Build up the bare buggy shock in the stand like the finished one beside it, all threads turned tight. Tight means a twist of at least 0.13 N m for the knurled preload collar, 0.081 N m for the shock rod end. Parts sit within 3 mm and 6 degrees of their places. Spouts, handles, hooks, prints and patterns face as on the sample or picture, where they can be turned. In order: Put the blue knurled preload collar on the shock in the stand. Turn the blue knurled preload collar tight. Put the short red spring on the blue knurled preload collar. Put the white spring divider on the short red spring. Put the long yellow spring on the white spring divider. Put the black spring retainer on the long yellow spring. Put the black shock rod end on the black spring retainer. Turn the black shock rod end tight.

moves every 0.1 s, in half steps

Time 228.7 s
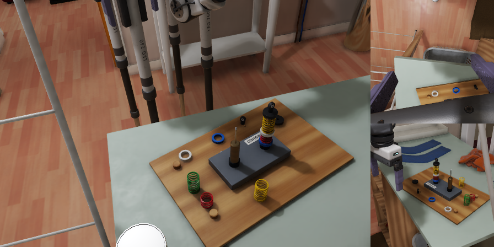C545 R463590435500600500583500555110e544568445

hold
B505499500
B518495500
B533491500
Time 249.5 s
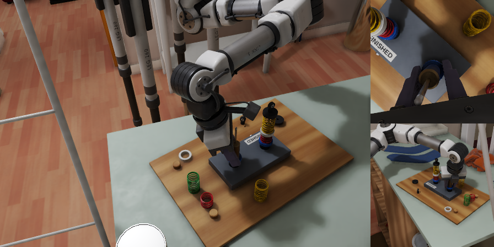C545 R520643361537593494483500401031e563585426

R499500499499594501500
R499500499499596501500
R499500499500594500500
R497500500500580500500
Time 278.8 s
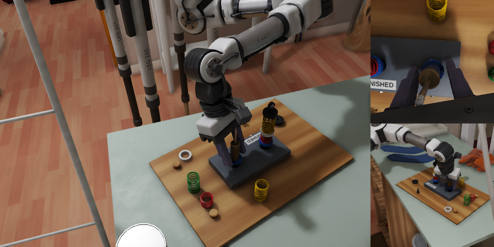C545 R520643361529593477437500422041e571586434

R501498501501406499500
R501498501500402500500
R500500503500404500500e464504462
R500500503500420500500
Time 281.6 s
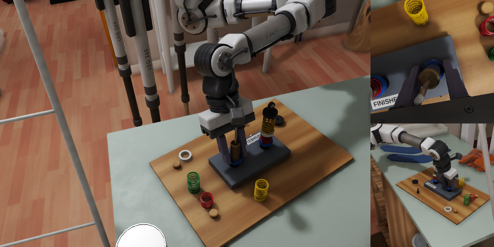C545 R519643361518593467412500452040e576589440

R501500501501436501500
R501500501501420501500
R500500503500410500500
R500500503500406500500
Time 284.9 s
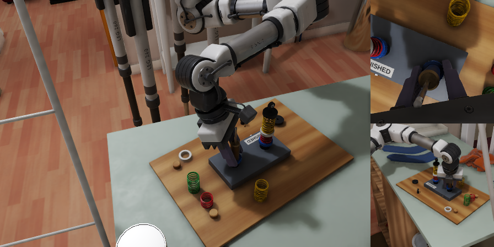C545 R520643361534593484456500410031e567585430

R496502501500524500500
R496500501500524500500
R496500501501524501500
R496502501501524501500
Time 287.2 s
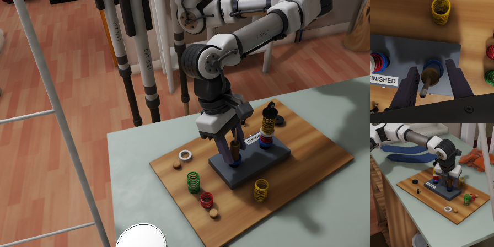C545 R520639361528593476436500424041e570584435

R493410496507506507500
R489400488510510510500
R483400483510512510500
R477412475511510512500
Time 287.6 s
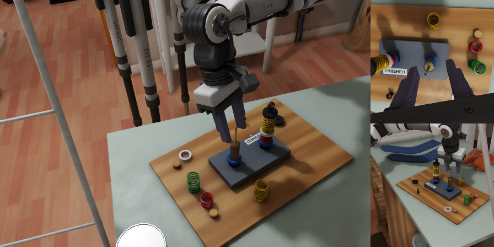C545 R517618359520596480431500428041e567577434

R471432467511510512500
R469462458508510509500
R467492454508508506500
R463528452510508507500
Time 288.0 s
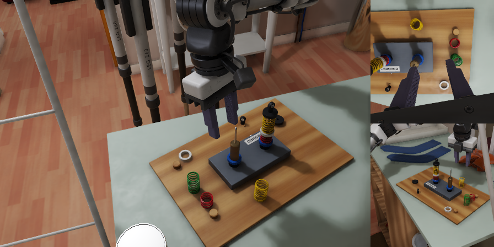C545 R511609350512598487426500433041e557575426

R462558451511510512500
R467582457511512512500e476558451
R473594465512512510500
R481598477511510509500
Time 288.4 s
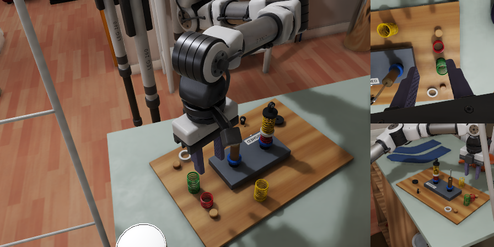C545 R503625341504600496421500439041e551586416

R488594484508506506500
R494576494504504504500
R497552497
R500524500
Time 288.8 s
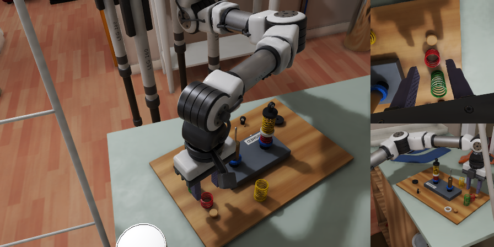C545 R502642339500600500418500442041e552595413

R500506500500500500500
hold
hold
R500514500
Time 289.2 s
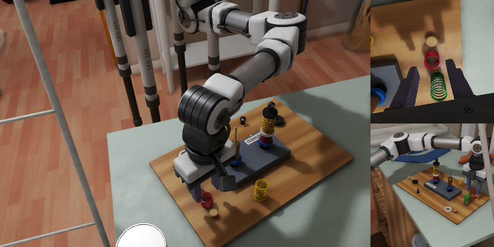C545 R502643339500600500418500442041e552596413

R501528499
R501532499
R501528499
R500516500
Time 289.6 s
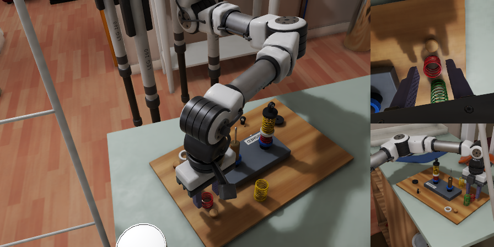C545 R502649339500600500418500442041e552599413

hold
hold
R500500500500500500484
hold
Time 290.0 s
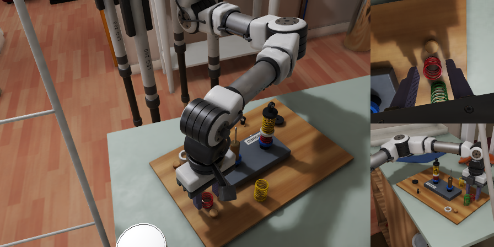C545 R502649339500600500418500442039e553599413

hold
hold
hold
hold
R500482500500500500496
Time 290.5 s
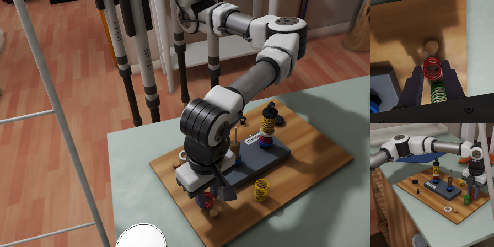C545 R502649339500600500418500442028e553599413

R501462501
R503438506
R507422510
R515414519
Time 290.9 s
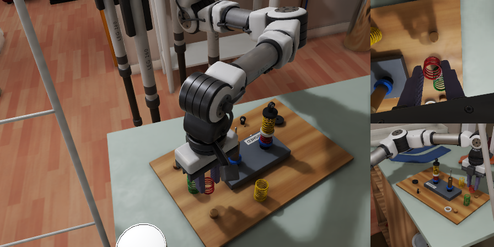C545 R503635340500600500418500442028e552593414

R522414529
R529418539
R534426548
R541434555e537476542
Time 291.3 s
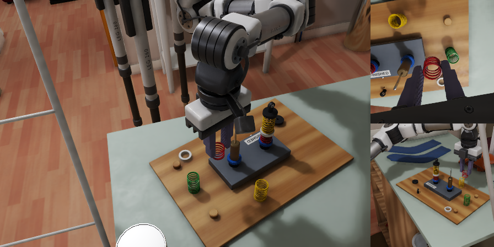C545 R510617349500600499418500442028e557584421

R544444558
R543460553501502499500
R536478546
R523498530
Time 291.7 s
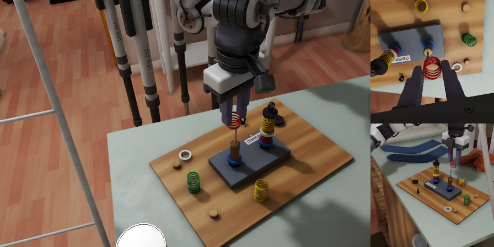C545 R518610360500600500418500443028e565580430

R512510516
R504510507
hold
hold
hold
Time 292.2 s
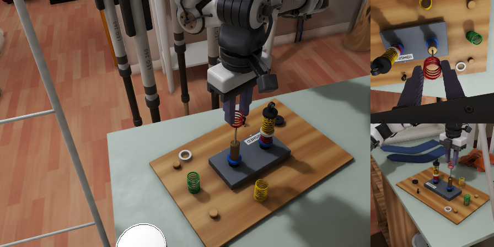C545 R519611362500600500418500443028e567581432

R500518497
R502540496
R502556496
R501560499
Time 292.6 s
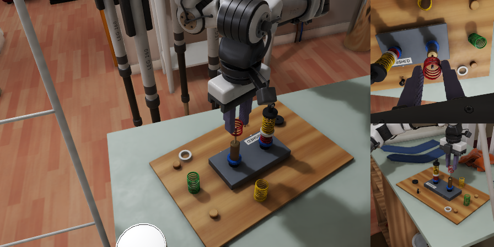C545 R519619361500600500418500443028e568585432

R500552500
R500542500
R500546500
R501554499
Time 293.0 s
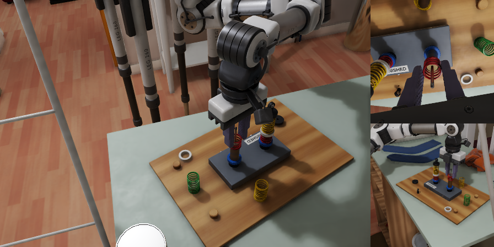C545 R519630361500600500418500443028e571590432

R501552499
R500540500499498501511
R500522500
R500506500500500500500
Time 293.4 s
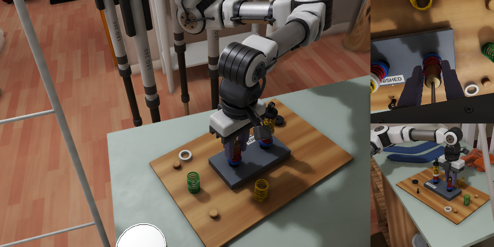C545 R519638361500600500418500442028e572594433

hold
hold
R500500500
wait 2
R497490503
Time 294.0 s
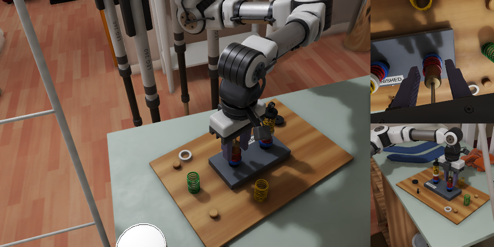C545 R519638361500600500418500442039e572594433

R494478508e499498499
R484468521e499490501
R469464532500502500500
R452462540500508500500
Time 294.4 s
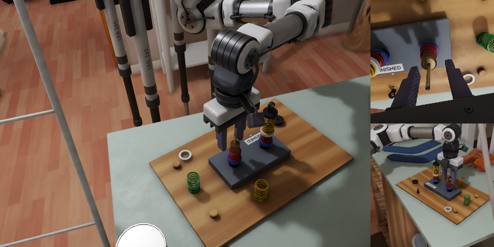C545 R515632365500600500418500443039e572591433

R440468541500514500507
R434486532500526500500
R433504522501538499500
R436526511503548500500
